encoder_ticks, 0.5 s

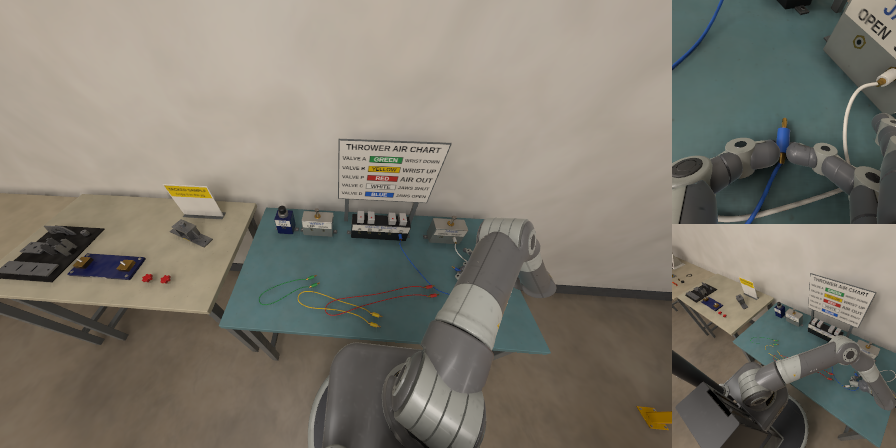R joints 29 78 -34 78 63 92 -100, 583 -343 13, 51 50 -70, 80 -57 17, 5, tips 0 -16 159, 30 100 175, 0 12 161, -30 114 166. Torso joints 869. Base. Head 6 49. Camera 18 164 916, 66 7 -75, 10 -99 0
2379,2931,1658,2938,2759,3097,915,5,0,-16,159,30,100,175,0,12,161,-30,114,166,869,0,0,2048,2115,2603

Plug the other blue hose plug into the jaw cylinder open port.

2337,2865,1640,3035,2820,3074,932,0,0,1,149,30,95,177,0,-14,144,-30,105,171,870,0,0,2048,2113,2603
